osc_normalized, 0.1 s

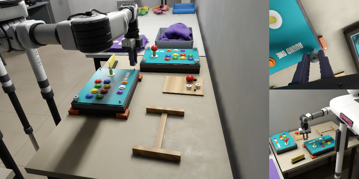R 558 301 99, 1 -1 -100, 9 100 -1, 19. Base. Camera 881 -501 480, -32 79 -52, 94 34 -7

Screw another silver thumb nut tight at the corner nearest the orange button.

[0.003, 0.001, -0.016, 0.000, 0.000, 0.000, 1.00, 0.000, 0.000, 0.000]
